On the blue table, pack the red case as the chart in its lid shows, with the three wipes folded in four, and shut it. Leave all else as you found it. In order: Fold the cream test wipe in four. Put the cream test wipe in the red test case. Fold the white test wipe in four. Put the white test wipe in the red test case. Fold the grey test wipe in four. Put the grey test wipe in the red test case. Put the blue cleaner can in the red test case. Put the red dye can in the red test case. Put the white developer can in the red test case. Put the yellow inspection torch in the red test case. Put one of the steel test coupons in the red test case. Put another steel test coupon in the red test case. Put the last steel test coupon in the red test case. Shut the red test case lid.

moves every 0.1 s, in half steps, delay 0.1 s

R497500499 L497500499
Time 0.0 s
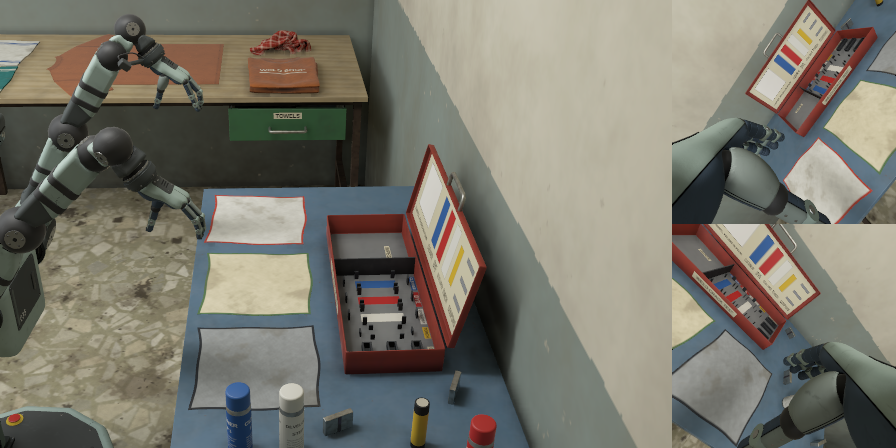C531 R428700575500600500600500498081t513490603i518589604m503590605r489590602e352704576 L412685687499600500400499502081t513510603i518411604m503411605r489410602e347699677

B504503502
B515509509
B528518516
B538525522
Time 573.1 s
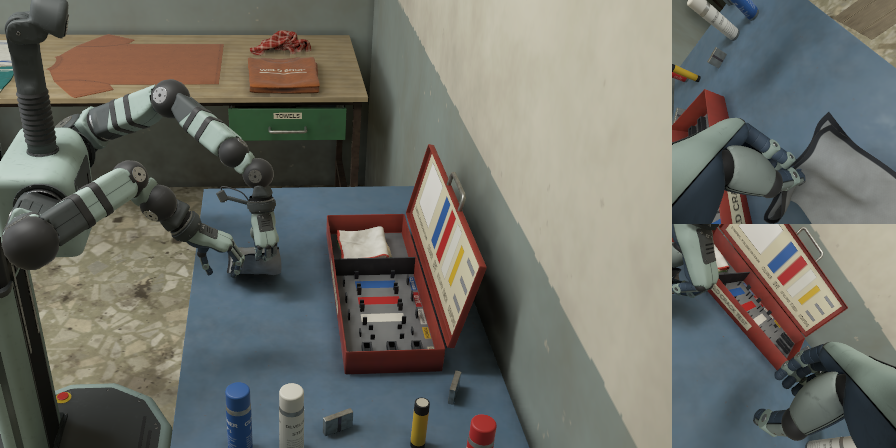C531 R448730585509600502599491510036t513515604i518563606m503564605r489564602e375682534 L462758639489595530467468589000t513469605i518459605m502459606r489461603e407680689

hold
hold
hold
hold
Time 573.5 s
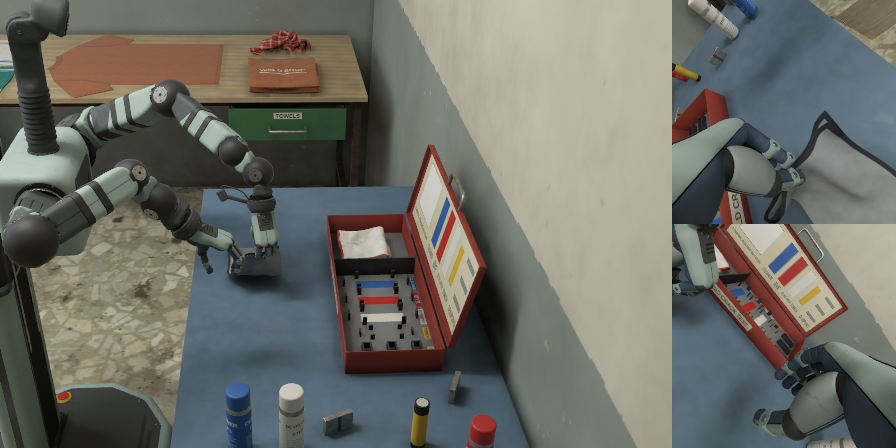C531 R448730585509600501599491510036t513515604i518563606m503564605r489564602e375683534 L462758639489595529467469589000t513469605i518459605m502459606r489461603e407680689

hold
R497498503 L497500503
L498508496
L499518489500498500500
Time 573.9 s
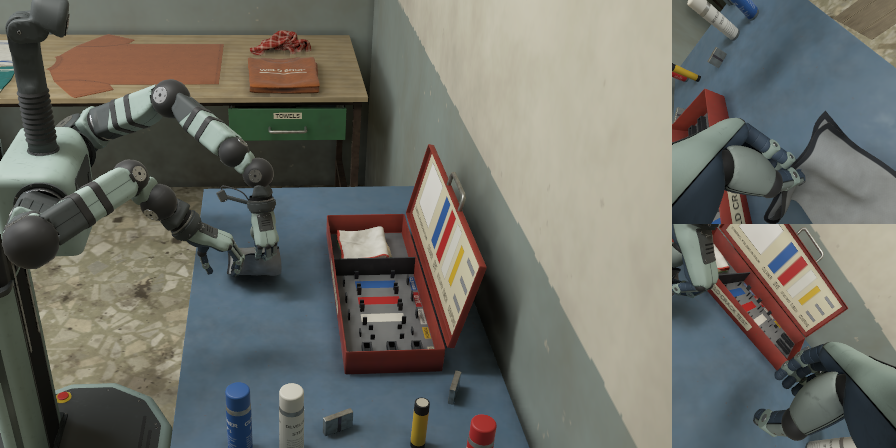C531 R448730585509600501599491510036t513515604i518563606m503564605r489564602e375683534 L462758639489595529467469589000t513469605i518459605m502459606r489461603e407680689

L500522487
L501522488500498500500
L500520491499496498500
L501520493
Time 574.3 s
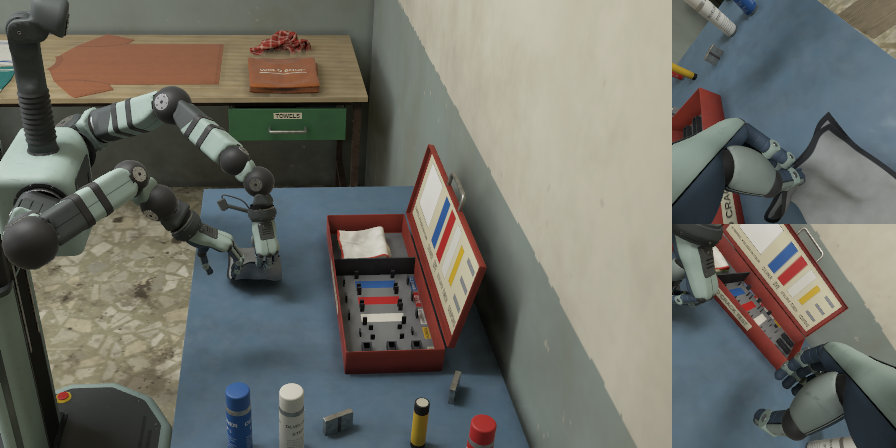C531 R448730585509600501599491510036t513515604i518563606m503564605r489564602e375683534 L463763636488595529466468589000t513469605i518459605m502459606r489461603e408684686

L503518497500496500500
L506514499498494501500
L510510502497490499500
L516510506497486497500
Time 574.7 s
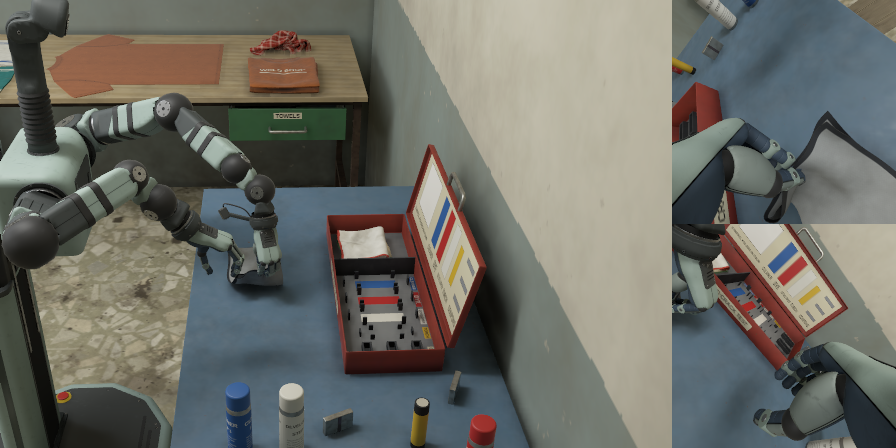C531 R448730585509600501599491510036t513515604i518563606m503564605r489564602e375683534 L464767635488595528463469587000t513469605i518459605m502459606r489461603e409687685

L524508509497482497500
L529506511497482497500
L534504511497482497500
L535504513497480497500
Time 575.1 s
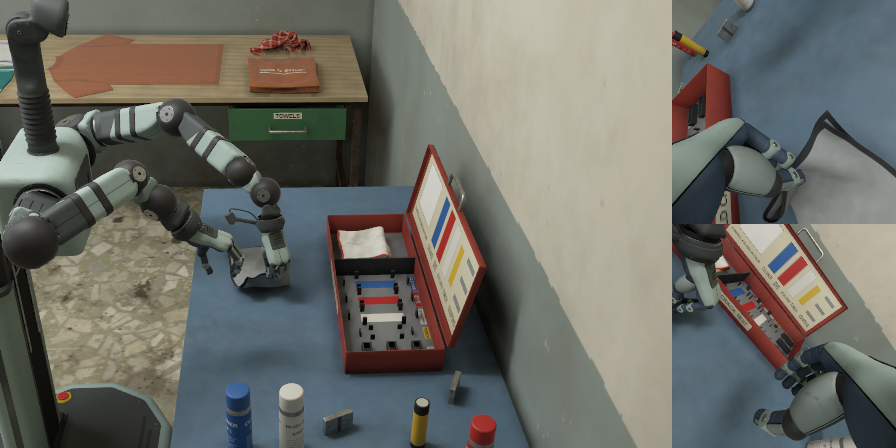C531 R448730585509600501599491510036t513515604i518563606m503564605r489564602e375683534 L469769636486596524452472583000t513469605i518459605m502459606r489461603e410691685

L534502515497478497500
L530500517496476495500
L527498521496476495500
L527496525496474495500
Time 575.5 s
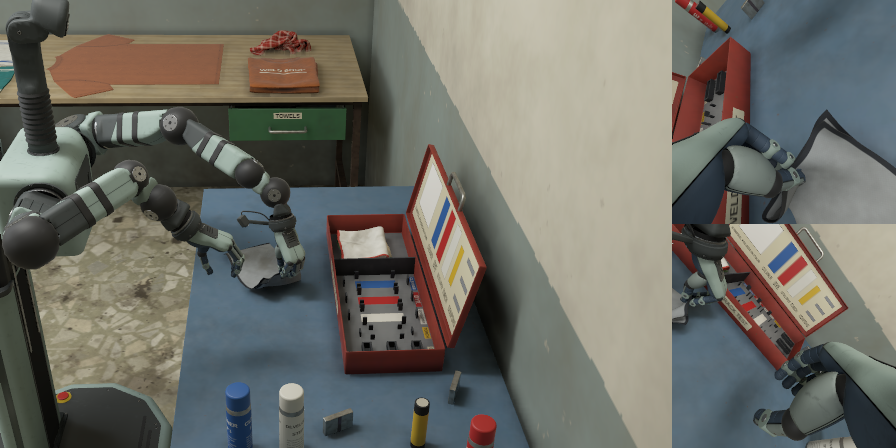C531 R448730585509600501599491510036t513515604i518563606m503564605r489564602e375683534 L477770639484597519438475574000t513469605i518459605m502459606r489461603e411695684

L528496527496474495500
L526496528496474495500
L525498530496474495500
L523498531496472495500
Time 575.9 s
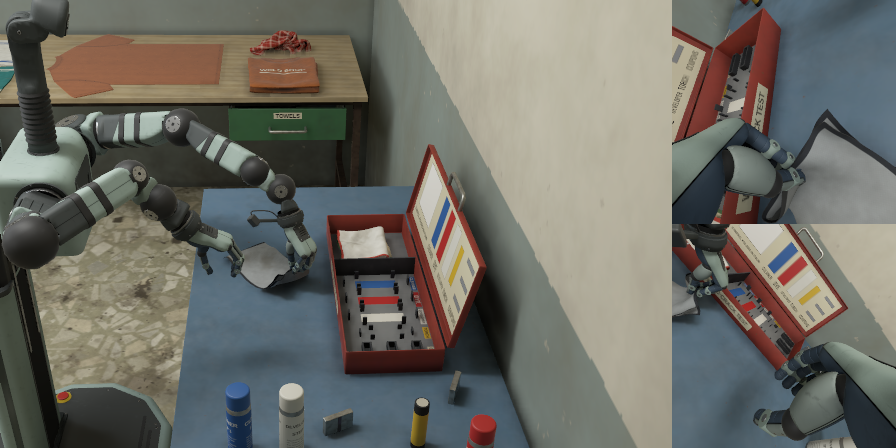C531 R448730585509600501599491510036t513515604i518563606m503564605r489564602e375683534 L484770644484598513424479561000t513469605i518459605m502459606r489462603e412697686

L520496533497474495500
L518494534498474496500
L517492532499474498500
L516492534499474498500
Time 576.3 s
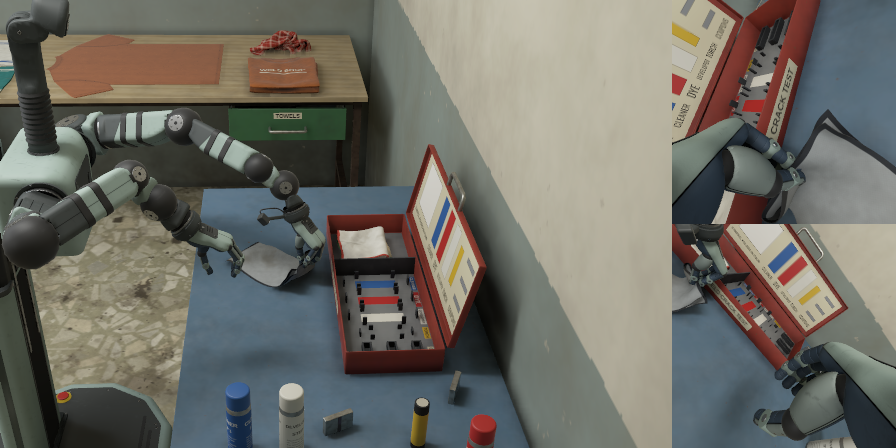C531 R448730585509600501599491510036t513515604i518563606m503564605r489564602e375683533 L489769650485599508412483545000t513469605i518459605m502460606r489462603e413698688

L514490535499476498500
L513488538501476497500
L511490537501476497500
L509490538499476498500
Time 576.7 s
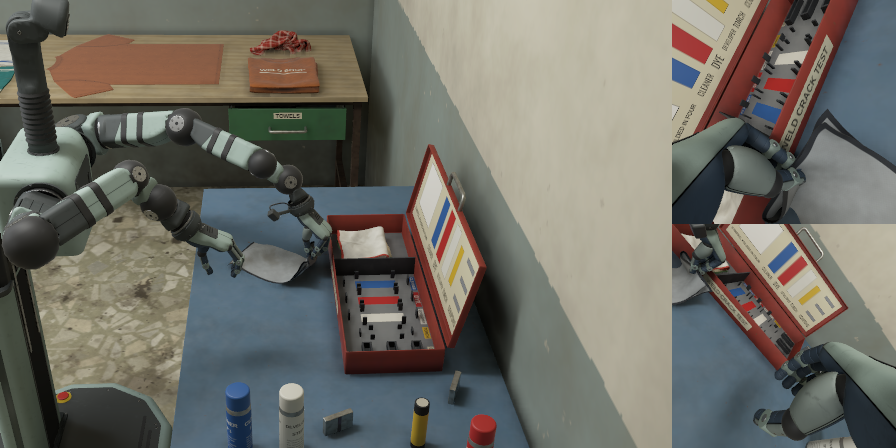C531 R448730585509600501599491510036t513515604i518563606m503564605r489564602e375683533 L493767658485599505405484527000t513469605i518459605m502460606r489462602e413698689

L506490537499476498500
L505490535498478496500
L503492534499480498500
L501492535501480497500
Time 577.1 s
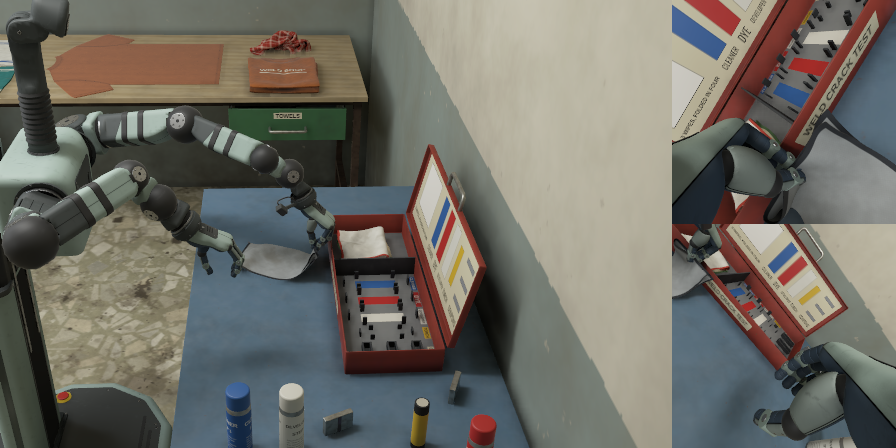C531 R448730585509600501599491510036t513515604i518563606m503564605r489564602e375683533 L496766665486599501401486510000t513469605i518459605m502460606r489462602e413697691

L500492533501482497500
L499492531499482498500
L499492531500482500500
L499492531500484500500
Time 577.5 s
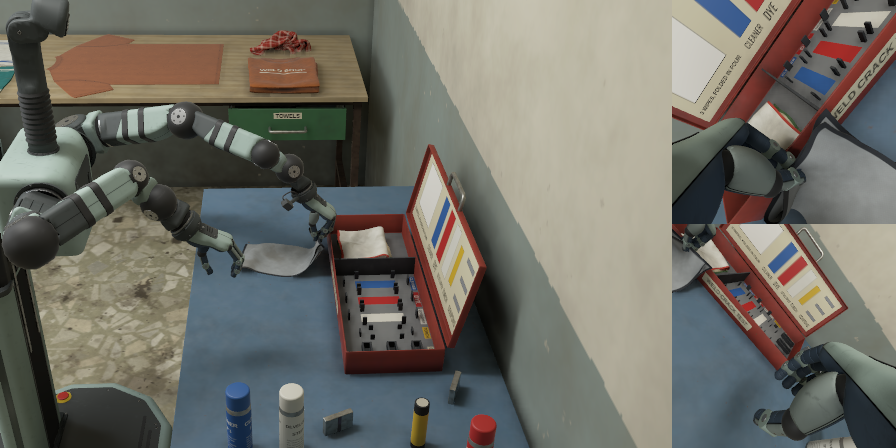C531 R448730585509600501599491510036t513515604i518563606m503564605r489564602e375683533 L497764672488599500401488495000t513469605i518459605m502460606r489462602e413696694

L499492531499484498500
L498492529501484497500
L497494528502486499500
L497494528500486500500
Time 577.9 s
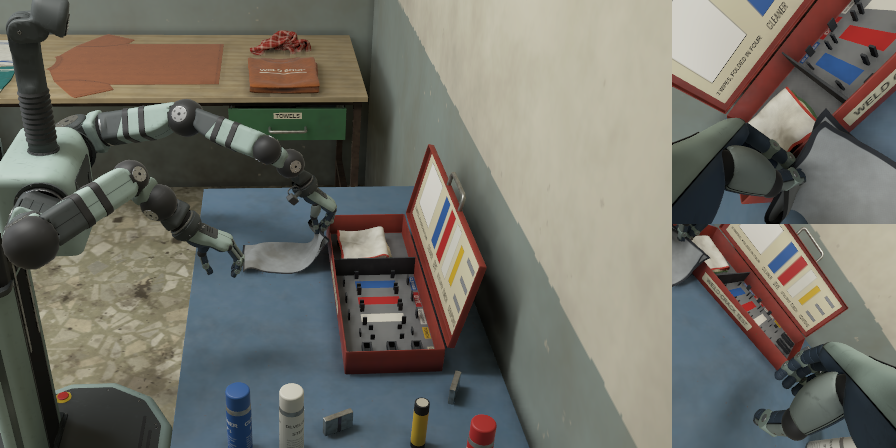C531 R448730585509600501599491510036t513515604i518563606m503564605r489564602e375683533 L497763678489599498402489483000t513469605i518459605m502460606r489462602e413695695

L497494528499486498500
L495494527499488498500
L493494523500490500500e503508505
L494494520500490500500
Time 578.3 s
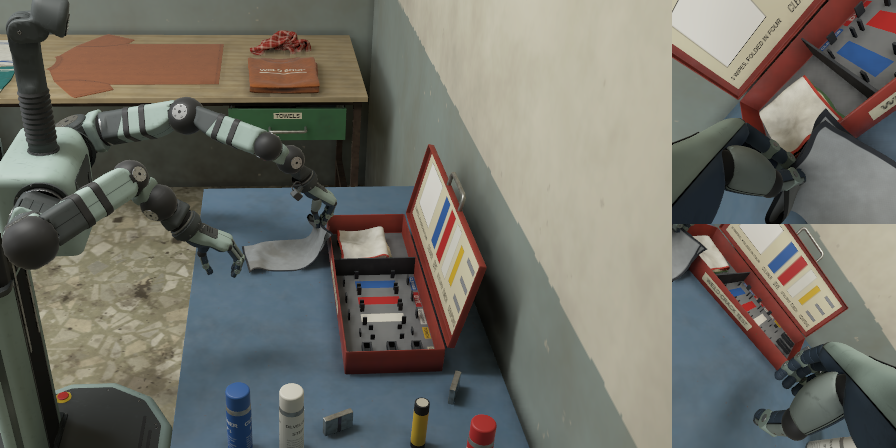C531 R448730585509600501599491510036t513515604i518563606m503564605r489564602e375683533 L498762684490599497404489473000t513469605i518459605m502461606r489462602e413694697

L496498515
hold
hold
hold
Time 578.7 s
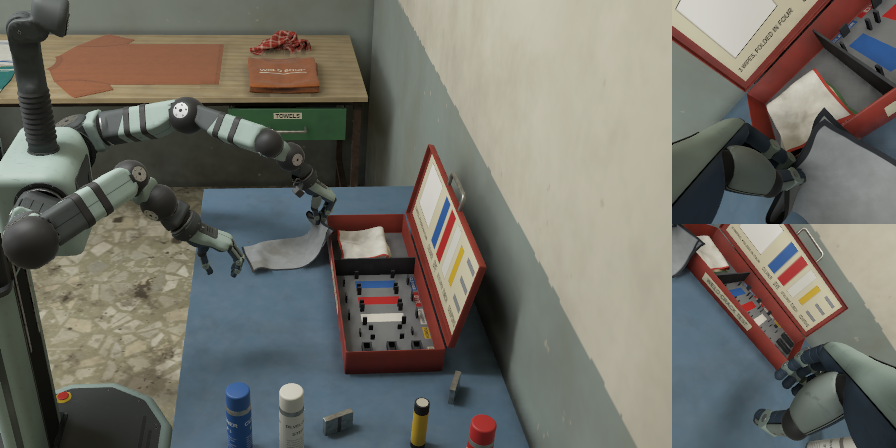C531 R448730585509600501599491510036t513515604i518563606m503564605r489564602e375683533 L497761687490599497406489469000t513469605i518459605m502461606r489462602e413695698

hold
L496498502499498498500
L495498503
L495498503500500500500
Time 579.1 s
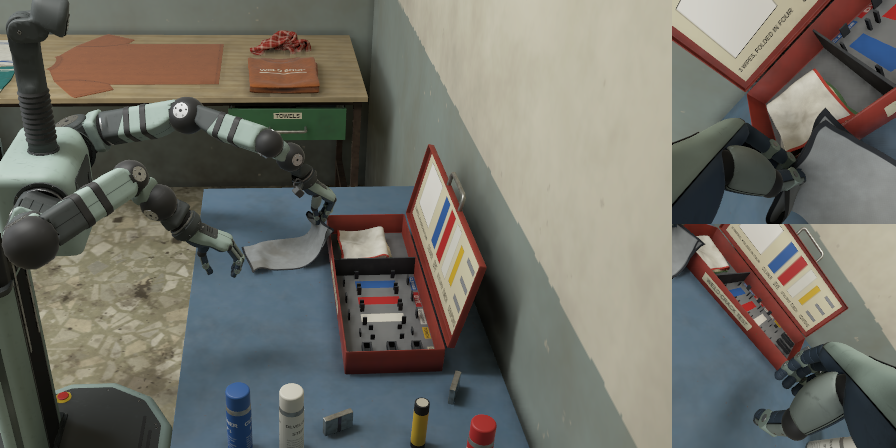C531 R448730585509600501599491510036t513515604i518563606m503564605r489564602e375683533 L497761686490599497406489468000t513469605i518459605m502461606r489462602e413695698

hold
hold
hold
L495492503501500497500
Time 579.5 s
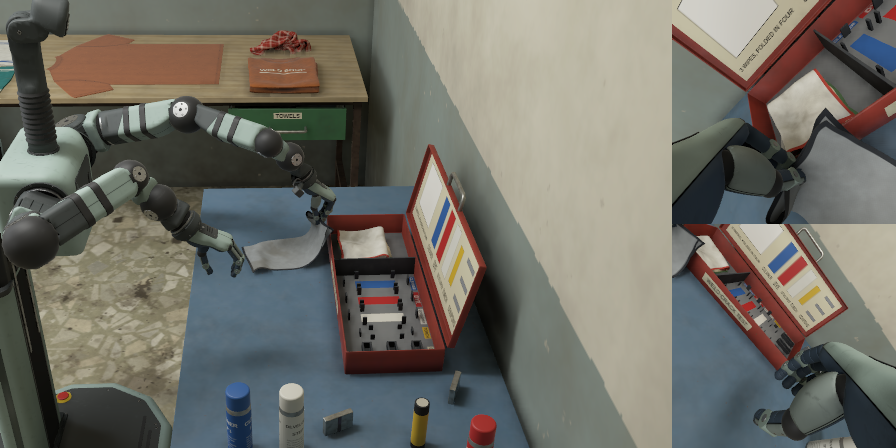C531 R448730585509600501599491510036t513515604i518563606m503564605r489564602e375683533 L497761687490599497406489468000t513469605i518459605m502461606r489462602e413694699

L495484504502502495500
L495476504501502493500
L494474505501502493500
L495476504503502492500
